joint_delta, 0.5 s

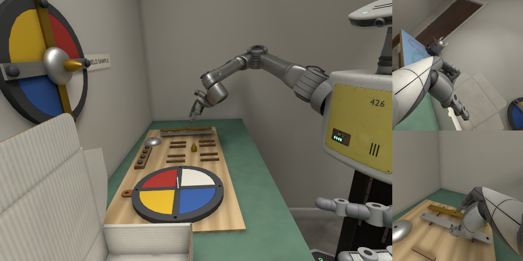R joints 112 110 -123 121 -136 87 -33, 464 -626 125, 48 -27 -84, -22 -96 18, 27, tips 14 21 134, 16 81 136, 7 47 80, -11 44 72. L joints 5 29 26 144 -152 59 -81, 537 296 250, 81 -59 2, -58 -81 -9, 104, tips 9 10 133, 25 -112 135, 6 -113 135, -11 -113 131. Torso joints 651. Base. Camera 747 447 452, -26 -90 -34, -96 29 -4

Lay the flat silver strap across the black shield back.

R479566498455531398517501t500500500i500500500m500500500r500500500 L501500499499499500500500 B500500500
